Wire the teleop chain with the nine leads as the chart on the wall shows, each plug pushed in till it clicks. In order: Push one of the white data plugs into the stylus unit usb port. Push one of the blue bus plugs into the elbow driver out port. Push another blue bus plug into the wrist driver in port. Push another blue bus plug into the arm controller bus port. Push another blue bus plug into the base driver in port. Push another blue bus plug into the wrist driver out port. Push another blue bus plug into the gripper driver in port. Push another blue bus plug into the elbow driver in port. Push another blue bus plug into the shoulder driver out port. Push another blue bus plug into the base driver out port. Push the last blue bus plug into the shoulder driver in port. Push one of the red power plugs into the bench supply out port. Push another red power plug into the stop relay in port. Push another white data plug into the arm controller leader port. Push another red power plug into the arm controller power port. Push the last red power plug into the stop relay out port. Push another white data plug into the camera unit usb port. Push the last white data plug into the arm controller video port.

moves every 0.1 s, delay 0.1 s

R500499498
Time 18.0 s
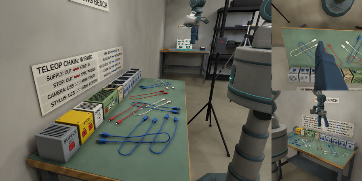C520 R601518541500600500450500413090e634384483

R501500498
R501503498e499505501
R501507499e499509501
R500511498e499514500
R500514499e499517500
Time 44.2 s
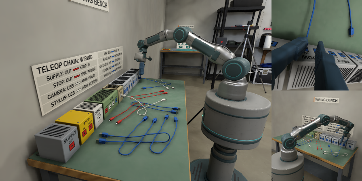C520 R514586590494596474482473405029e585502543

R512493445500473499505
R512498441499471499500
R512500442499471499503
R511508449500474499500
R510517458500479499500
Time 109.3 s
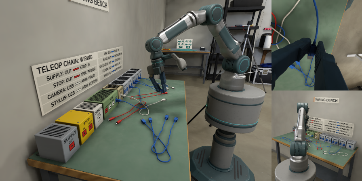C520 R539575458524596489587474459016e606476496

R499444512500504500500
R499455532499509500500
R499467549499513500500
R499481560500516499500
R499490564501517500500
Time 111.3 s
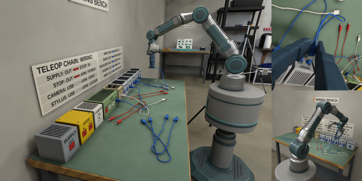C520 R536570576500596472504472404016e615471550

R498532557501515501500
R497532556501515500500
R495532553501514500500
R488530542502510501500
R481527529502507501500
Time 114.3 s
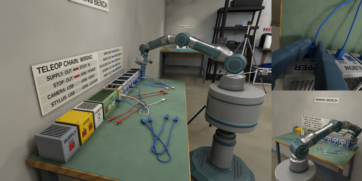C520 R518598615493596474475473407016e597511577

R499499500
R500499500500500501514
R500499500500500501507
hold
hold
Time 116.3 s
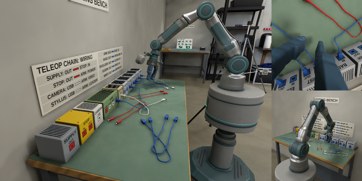C520 R526585538478596486421474445030e616465532

R509501432499518500500
R509501433499518500500
R509500433499518500500
R509500433499518500503
R509500432499518500500
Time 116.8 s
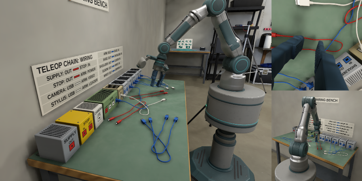C520 R530586502474596494407473475035e620462514

R509501433499518500500
R509501433499518501500
R509500433499519501503
R509500433499519500500
R509501433499518500500
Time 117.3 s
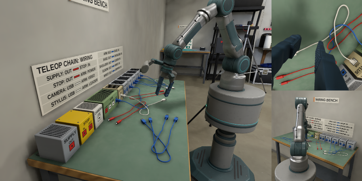C520 R534587465473596503404473508038e619466495

R509501433499518500500
R509503436499517500500
R508513449500514500500
R506522464500509500500
R503517482499505500500
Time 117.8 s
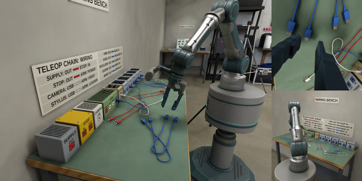C520 R537594435475596510410473533038e616477477

R501505495
hold
R502498501
hold
hold
R499509499500500501486
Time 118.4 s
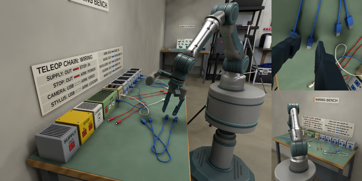C520 R537595433475596510410473535038e615478476

R498518498
R499519498
R500513499
R501508500
R501505500500500500496
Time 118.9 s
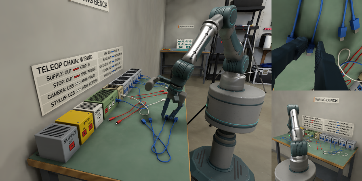C520 R536603432475596510410473535024e612482473

R502503500
R502503500
R502503500
R502502501
R502502501
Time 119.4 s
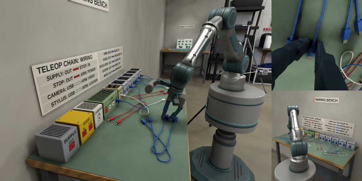C520 R537605432475596510410473535019e611483472

hold
R502502501500500500481
hold
hold
R501501501
hold
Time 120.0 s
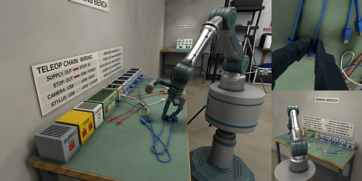C520 R537606432475596510410473535016e611483472

hold
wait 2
R501483501
R501464502
R502452503500499500500
R502454506500498500500
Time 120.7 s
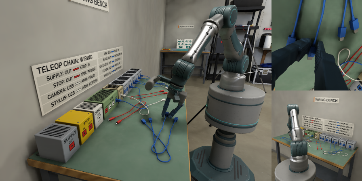C520 R537596432474596510410473535016e615477476

R499459519500494500500
R497466536500489500500
R496478551500484500500
R495488558501481500500
R495493561501481500500
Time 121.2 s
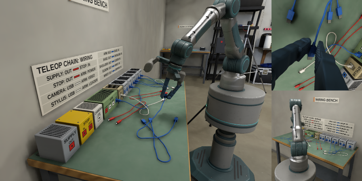C520 R535580450473596504405473516016e622465491

R495493561501480500500
R495494562500480500500
R495495562500480500500
R495496562501480500500
R495498562501479500500
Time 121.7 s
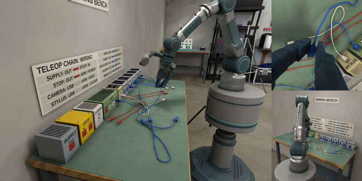C520 R532577483473596494406473481016e625459509

R495500562501479500500
R496501562501480500500
R496503561501480500500
R496504561501479500500
R495506562501479500500
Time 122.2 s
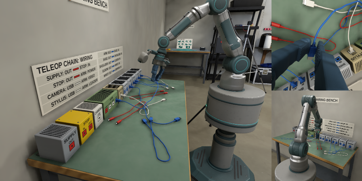C520 R530578516477596485420473447016e622461524

R495508562501480500500
R496509561501480501500
R496510561501480501500
R496511561500480500500
R496512561501480500500
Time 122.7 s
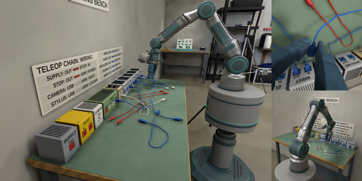C520 R527584550484596478446473421016e612469542

R495512559501481500500
R493513555501483500500
R487516543501487500500
R481518530501492501500
R478518517501496501500
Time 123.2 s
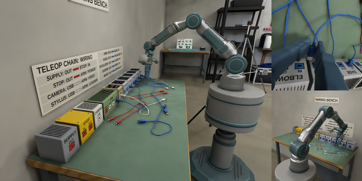C520 R522592578491596474472473408016e602485557

R480515509
R488509503
hold
hold
hold
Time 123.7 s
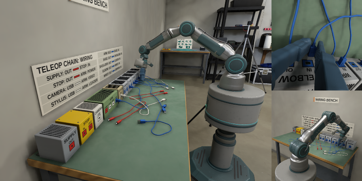C520 R515598582491596475474473407016e597492559

hold
hold
hold
R500498499
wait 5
R500498500
R498498502
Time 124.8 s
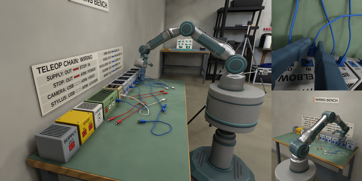C520 R515598581491596475474473407016e597492559

R496499503
R496499502
R496499501
R496499501
R496499501
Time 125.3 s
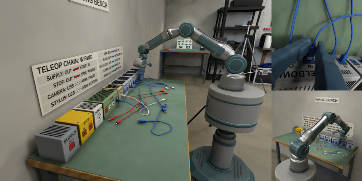C520 R512598582491596475474473407016e596495560

R495498501
R494498502
R494498502
R494498502
R493498502
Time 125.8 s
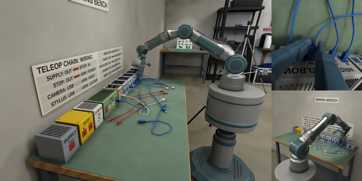C520 R510598583492596474474473407016e594498560

hold
hold
hold
hold
R499499500
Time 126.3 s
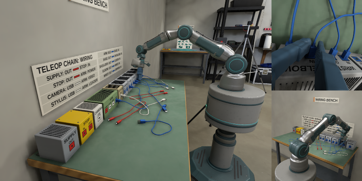C520 R509598583492596474474473407016e594499561

R500499500500500501515
R501499500500500501507
hold
hold
R502495500
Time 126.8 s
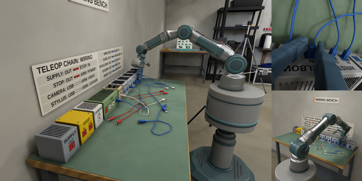C520 R509598583491596474474473407023e594498561

R504480498
R507465493500498500500
R511464478500491500500
R515474461500483499503
R516487448500476499500
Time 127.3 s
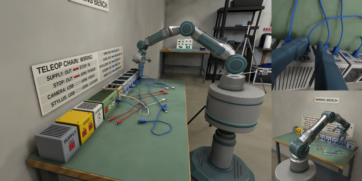C520 R512587579492596474479473406023e597491557

R518496441500472500503
R519501438500471500500
R519501438500470499500
R518502439500470499500
R518502439499471499504
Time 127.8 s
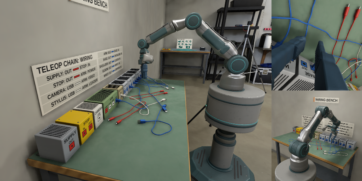C520 R521584545508597475533474409027e600480538

R519501439499471499500
R519501440500471499500
R518502440500471499500
R518501440499471499504
R519501440499471500500
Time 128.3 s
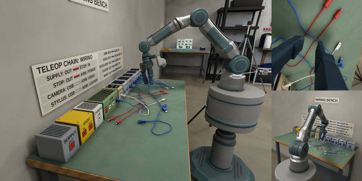C520 R530586512521596483575474440035e600477520

R519501441500471500500
R518501441500471500500
R517502441500471499503
R517502441499472499500
R516505445499473500500
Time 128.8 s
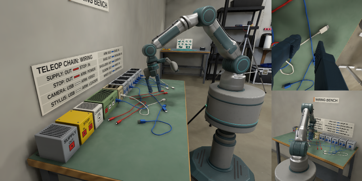C520 R538588483526596496595473483038e602477504

R513514457500479500500
R509522470500486500500
R505516485499493500500
hold
hold
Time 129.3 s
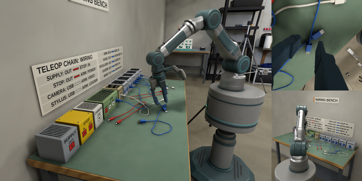C520 R543595462527596505595473516038e601483491

hold
R501499500500500500500
hold
R501501498502499501485
R501505494506496501500
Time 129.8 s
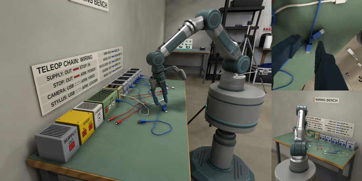C520 R543595462527596505595473516038e601483491

R501509490509494502500
R501510488510494503500
R502509492507495502500
R503510498503498501500
R503509502
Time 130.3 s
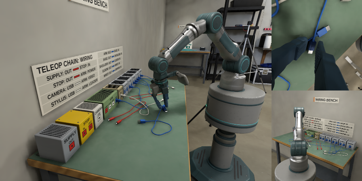C520 R543601457523595520594473521023e600488482

R502507503
R501504502500500500496
R501503501
R501502501
R502502501
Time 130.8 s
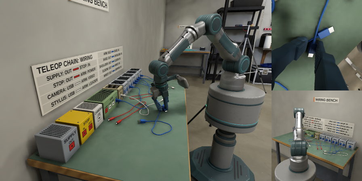C520 R543604458523595520594473521022e599489482

hold
hold
hold
R502500501501500500481
hold
hold
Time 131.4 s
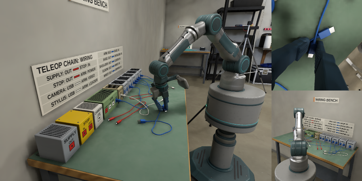C520 R543604458522595521594473521019e599489482

hold
hold
hold
hold
hold
hold
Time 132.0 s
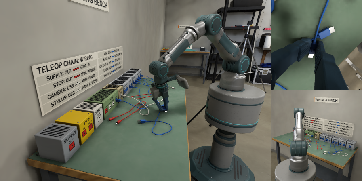C520 R543605458523595521594473521015e599490482

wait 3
R501499500500500500515
R501498500499500501504
R501498502494499504500
R499500503490499506500
R499503503493500504500
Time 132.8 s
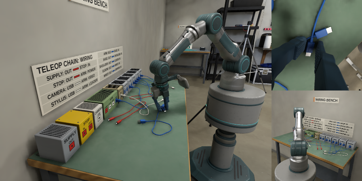C520 R543604459519597516595478523023e601486485

R500502501497500502500
hold
hold
hold
R502499500500500500491
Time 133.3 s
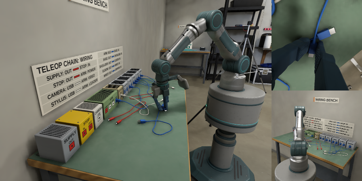C520 R543605459516598511595481524018e601485486

R502499500500500500491
R501500500500500500491
R501499500500500500484
hold
R501499501
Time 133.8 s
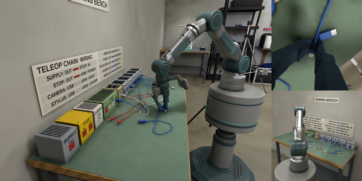C520 R543605459516598511595481524015e601485486

hold
hold
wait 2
R501480501500501500500
R499462504500504500500
R493457513499514501500
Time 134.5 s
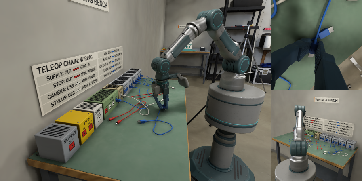C520 R542600459516598511596481523015e602483486

R486466523498525502500
R480480530497533503500
R477492533498537503500
R476498534498538503500
R476499534499537504500
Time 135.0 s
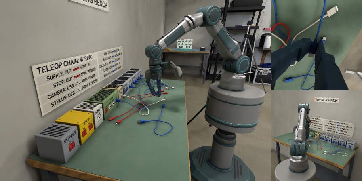C520 R532589475515599498592486463015e602478500

R477499534500537505500
R477499534500538505500
R477499534501538505500
R476500534502538505500
R475500533502538504500
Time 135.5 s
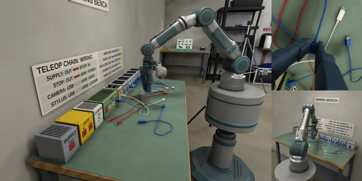C520 R519589494503600492546492412015e600478511

R475500533502538504500
R474502534503537504500
R473504534504536504500
R471509529503529503500
R471513523502520502500
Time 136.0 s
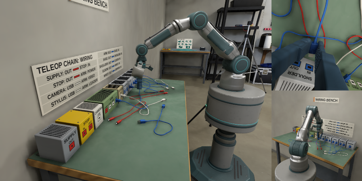C520 R505591510495600498486497401015e595482516

R473516516501511501500
R478515509501504501500
R488508504
hold
R502498500500500501500
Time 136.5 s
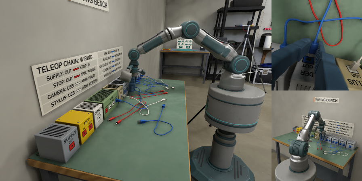C520 R494598516494600500472498404015e586495519

hold
R501499500
R500498501
R499498502
R497498503
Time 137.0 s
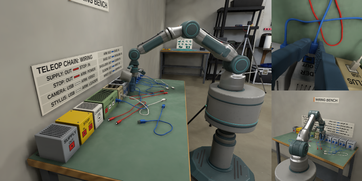C520 R494598516493600500472498404015e586495519

R496499503
R496499502
R496499502
R496498502
R496498502
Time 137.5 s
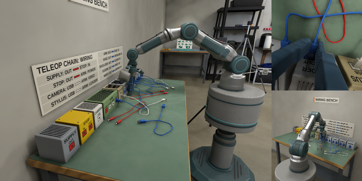C520 R491598518493600500472498404015e585497519

R495498502
R493498502
R491498503
R490498503
hold
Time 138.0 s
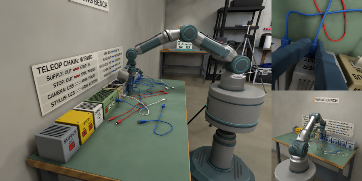C520 R490598518494600500472498404015e583500520

hold
hold
R498499501
R501499500500500502514
R502499499500500501505
hold
